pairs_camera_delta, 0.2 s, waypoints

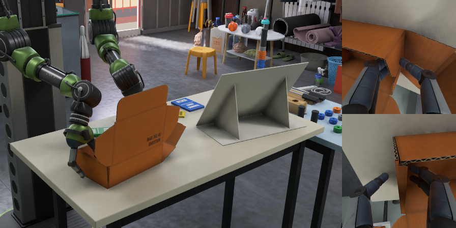R -256 173 1448, 24 94 26, 64 -35 68, 44, tips 0 -31 145, 12 30 147, -12 30 147. L -105 102 1621, 2 100 -7, 67 4 74, 0, tips 0 8 144, 12 -6 146, -12 -7 146. Base. Camera 1555, 3 -92 -38

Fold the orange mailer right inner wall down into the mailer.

R: position x=+12 y=-68 z=-17 rotation rx=+4.2 ry=+2.6 rz=-5.5 grip=+1 thumb thumb_x=+0 thumb_y=+0 thumb_z=+0 index index_x=+0 index_y=+0 index_z=+0 middle middle_x=+0 middle_y=+0 middle_z=+0 | L: position x=+0 y=+1 z=+1 rotation rx=-0.4 ry=+0.2 rz=-0.7 grip=+1 thumb thumb_x=+0 thumb_y=-20 thumb_z=-11 index index_x=+0 index_y=+19 index_z=-10 middle middle_x=+0 middle_y=+17 middle_z=-9 | base forward=+0 left=+0 turn_left=+0.0
